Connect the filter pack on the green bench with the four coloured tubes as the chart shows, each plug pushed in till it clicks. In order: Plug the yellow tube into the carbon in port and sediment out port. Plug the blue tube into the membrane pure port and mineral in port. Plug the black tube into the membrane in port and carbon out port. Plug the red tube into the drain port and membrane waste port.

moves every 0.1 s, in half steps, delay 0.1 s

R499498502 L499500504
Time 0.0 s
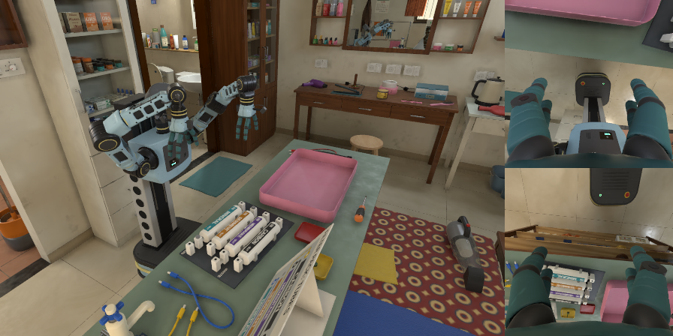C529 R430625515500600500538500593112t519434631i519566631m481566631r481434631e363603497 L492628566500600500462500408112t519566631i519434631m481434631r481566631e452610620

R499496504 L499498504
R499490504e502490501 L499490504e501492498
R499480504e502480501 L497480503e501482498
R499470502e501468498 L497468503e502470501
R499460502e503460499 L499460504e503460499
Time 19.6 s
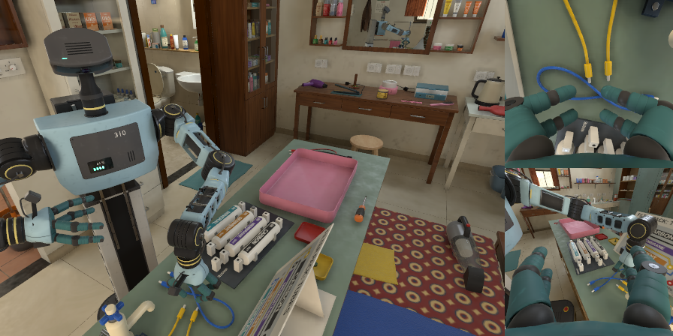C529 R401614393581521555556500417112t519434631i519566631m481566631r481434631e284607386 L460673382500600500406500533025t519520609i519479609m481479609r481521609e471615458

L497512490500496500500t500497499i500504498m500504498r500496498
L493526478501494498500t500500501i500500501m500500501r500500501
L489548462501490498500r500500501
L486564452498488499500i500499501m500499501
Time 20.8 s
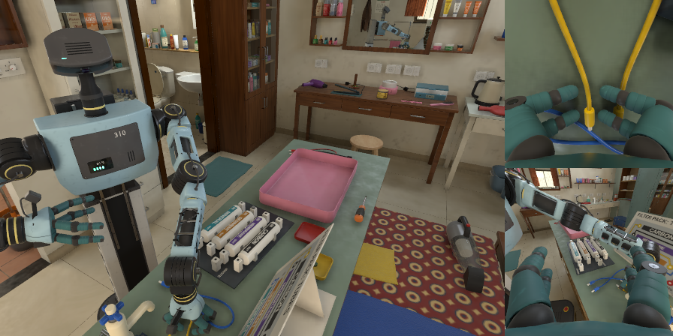C529 R401614393581521555556500417112t519434631i519566631m481566631r481434631e284607386 L457692372500600500403500524024t519520609i519480609m481480609r481520608e450617445

L499504504
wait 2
L499506504
Lt500495500i500505500m500505500r500496501
hold
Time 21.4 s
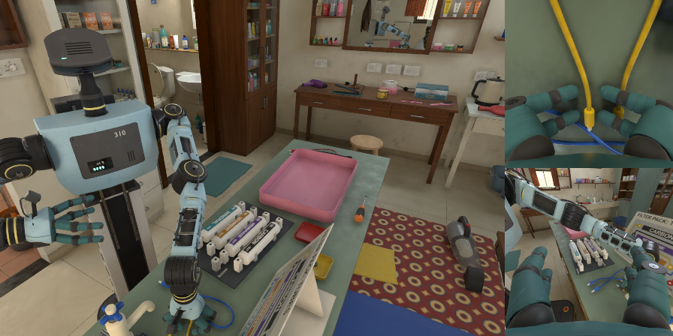C529 R401614393581521555556500417112t519434631i519566631m481566631r481434631e284607386 L457692372500600500403500524024t519520609i519480609m481480609r481519608e450617445

Lt500495500i500505500m500505500r500496501
Lt500495500i500505500m500505500r500497501
Lt500495500i500505500m500504500r500497501
Lt500495501i500504501m500502501r500499502
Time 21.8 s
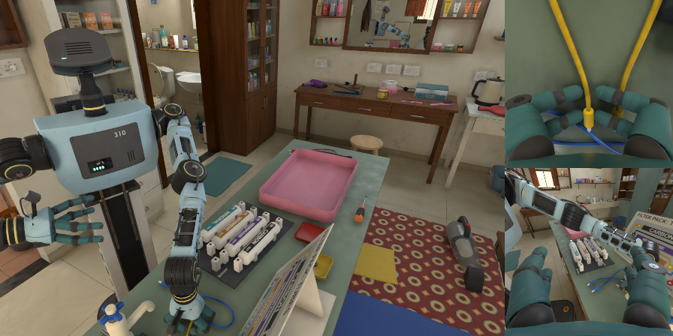C529 R401614393581521555556500417112t519434631i519566631m481566631r481434631e284607386 L457693372500600500403500524010t519513609i519487608m481486608r481514608e450617445

Lt500495501i500504501m500499501r500502502
L499506504t500495500i500505500r500502501
Lt500495500i500505500m500499500
Lt500499499i500501499m500501499r500499500
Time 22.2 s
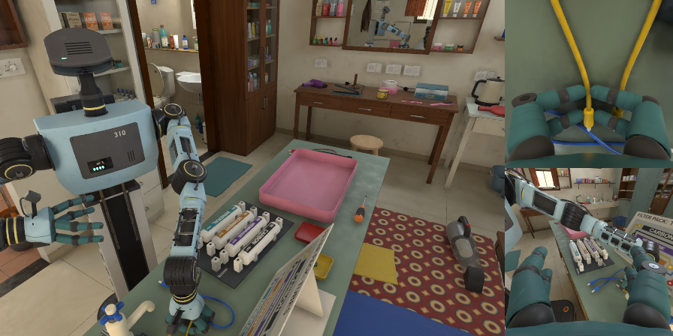C529 R401614393581521555556500417112t519434631i519566631m481566631r481434631e284607386 L457692372500600500403500524002t519508610i519490610m481486609r481515609e450617445

Lt500498498i500504498m500504498r500496499
Lt500496497i500506496m500507497r500494497
Lt500495497i500507496m500507496r500494497
hold
